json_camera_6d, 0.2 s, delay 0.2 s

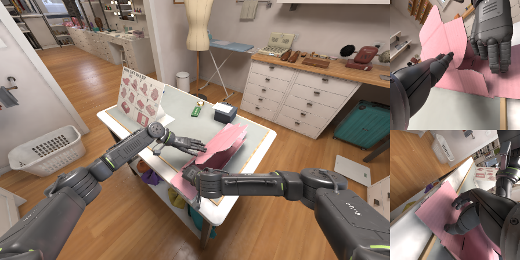R -11 220 612, 14 52 84, -79 -46 41, 44, tips 12 11 104, 20 68 105, 6 68 105, -9 34 55, -18 33 50. L -31 120 668, 25 71 66, -97 19 16, 24, tips 46 -87 62, 24 -123 77, 3 -126 89, -15 -121 82, -34 -104 70. Base. Head 0 43. Camera 1402, 0 -74 -68
{"right": {"position": [-0.011, 0.220, 0.612], "rotation": [-0.599, 0.721, -0.348, -0.789, -0.457, 0.411], "gripper": 0.044, "thumb": [0.012, 0.011, 0.104], "index": [0.020, 0.068, 0.105], "middle": [0.006, 0.068, 0.105], "ring": [-0.009, 0.034, 0.055], "little": [-0.018, 0.033, 0.050]}, "left": {"position": [-0.031, 0.120, 0.668], "rotation": [0.017, 0.676, -0.736, -0.969, 0.193, 0.155], "gripper": 0.024, "thumb": [0.046, -0.087, 0.062], "index": [0.024, -0.123, 0.077], "middle": [0.003, -0.126, 0.089], "ring": [-0.015, -0.121, 0.082], "little": [-0.034, -0.104, 0.070]}, "base": [0.000, 0.000, 0.000], "head": [0.000, 0.743]}

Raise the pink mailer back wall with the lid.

{"right": {"position": [-0.010, 0.222, 0.615], "rotation": [-0.601, 0.719, -0.349, -0.788, -0.462, 0.407], "gripper": 0.043, "thumb": [0.018, 0.012, 0.104], "index": [0.020, 0.067, 0.105], "middle": [0.006, 0.068, 0.105], "ring": [-0.009, 0.034, 0.055], "little": [-0.017, 0.033, 0.050]}, "left": {"position": [-0.042, 0.107, 0.674], "rotation": [0.034, 0.675, -0.737, -0.959, 0.230, 0.166], "gripper": 0.025, "thumb": [0.046, -0.087, 0.062], "index": [0.023, -0.119, 0.082], "middle": [0.004, -0.131, 0.083], "ring": [-0.015, -0.122, 0.081], "little": [-0.034, -0.104, 0.071]}, "base": [0.000, 0.000, 0.000], "head": [0.000, 0.743]}
